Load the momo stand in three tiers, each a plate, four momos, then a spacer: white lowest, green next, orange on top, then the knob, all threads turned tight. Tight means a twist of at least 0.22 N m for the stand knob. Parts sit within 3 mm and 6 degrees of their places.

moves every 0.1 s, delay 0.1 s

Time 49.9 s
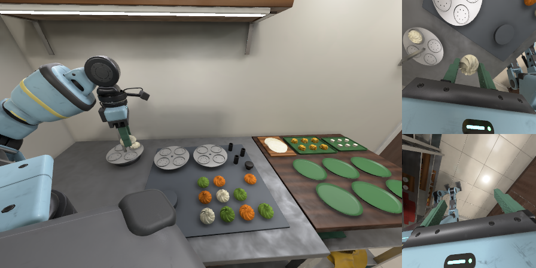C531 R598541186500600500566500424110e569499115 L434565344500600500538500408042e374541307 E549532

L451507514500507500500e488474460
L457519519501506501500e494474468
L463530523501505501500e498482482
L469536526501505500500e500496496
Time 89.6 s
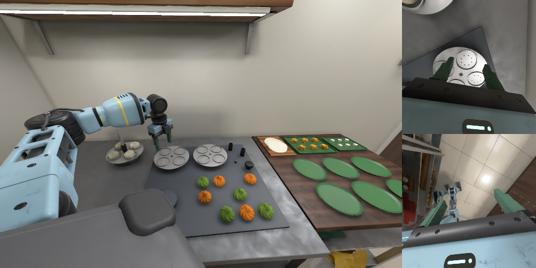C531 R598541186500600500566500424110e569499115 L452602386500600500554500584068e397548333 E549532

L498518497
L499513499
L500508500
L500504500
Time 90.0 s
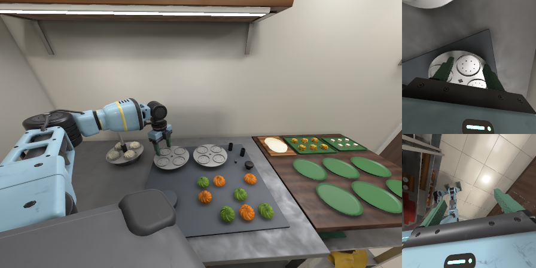C531 R598541186500600500566500425110e569499115 L451609385500600500548500588068e396548332 E549532

L500502500
hold
L500500500500500501460
L500500500500500501460
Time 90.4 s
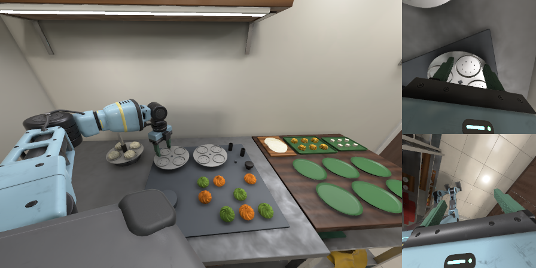C531 R598541186500600500566500424110e569499115 L451610385500600500548500588068e396548332 E549532

L500500500500500500460
L500501500500500499490
L500501500500500500490
L500500500500500500490
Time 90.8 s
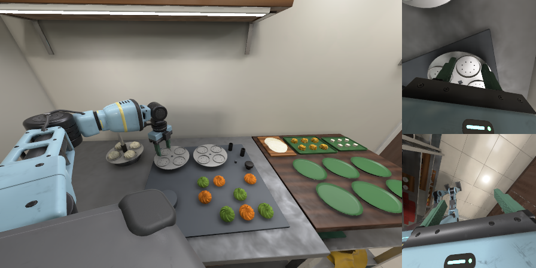C531 R598541186500600500566500425110e569499115 L451610385499600500548500588060e396548332 E549532

hold
hold
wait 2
L500493500
L500485500
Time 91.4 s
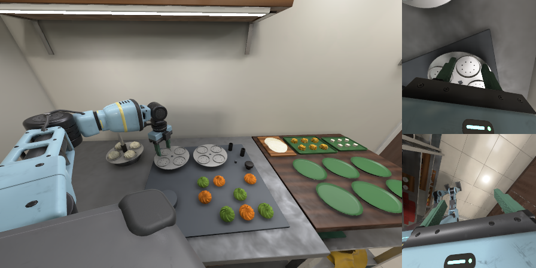C531 R598541186500600500566500424110e569499115 L451610385499600500548500588060e396548332 E549532

L497477501500503500500
L493471501499508500500
L487464503499515500500
L482458504500522500500
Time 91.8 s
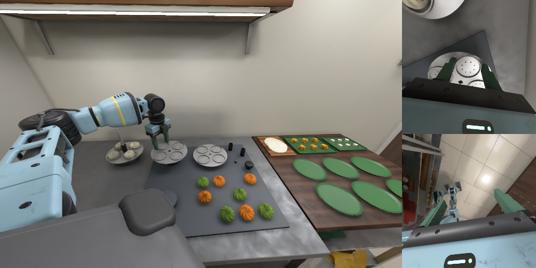C531 R598541186500600500566500425110e569499115 L449599385499600500556501583060e395547331 E549532

L478455504500526499500
L476455505500528499500
L475458505500531500500
L473463506500533500500
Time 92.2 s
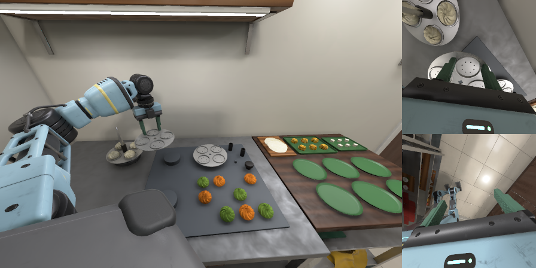C531 R598541186500600500566500424110e569499115 L439580387500600500584500554060e393545330 E549532

L472472506499534500500
L471480506499535500500
L471488507500535500500
L471494507500535500500
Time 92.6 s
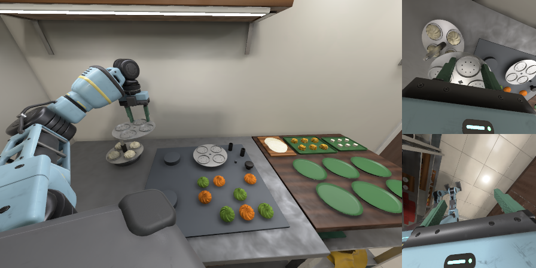C531 R598541186500600500566500424110e569499115 L427568390500600500600500506060e392545329 E549532

L473500506500534500500
L474503506500531500500
L481503504500523500500
L488502502500515501500
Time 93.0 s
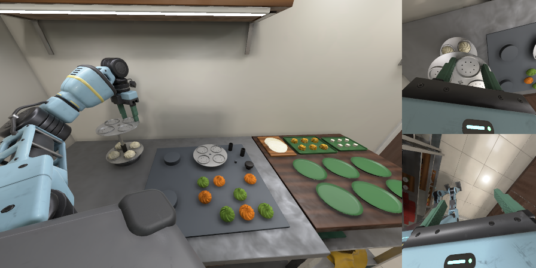C531 R598541186500600500566500425110e569499115 L415568393500600499591500459060e390544327 E549532

L494501501500508501500
hold
hold
L500502501
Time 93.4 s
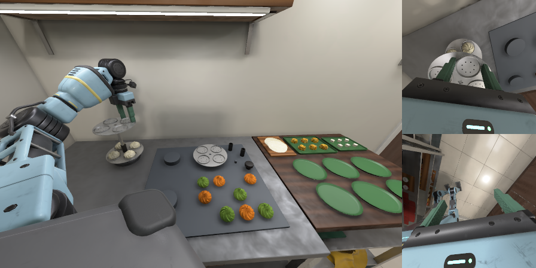C531 R598541186500600500566500425110e569499115 L413569393499600500587500450060e390544327 E549532

L499505501499500501500
L499508501
L500509501499500500500
L500510500499500500500
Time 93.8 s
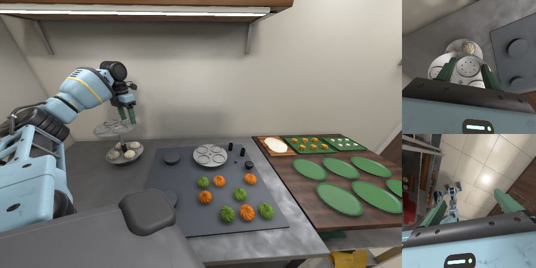C531 R598541186500600500566500425110e569499115 L413572394499600499587501450060e390544327 E549532

L500510500
L500510500
L500511500
L500515500
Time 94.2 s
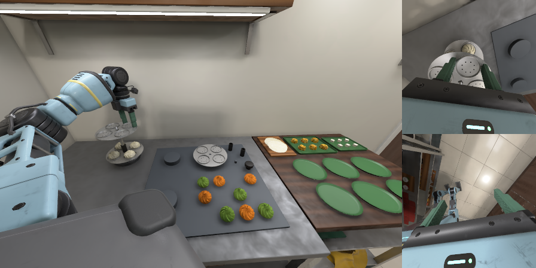C531 R598541186500600500566500424110e569499115 L413576394499600498586500450060e389544326 E549532

L500522500
L500528500
L500531500
L500528500
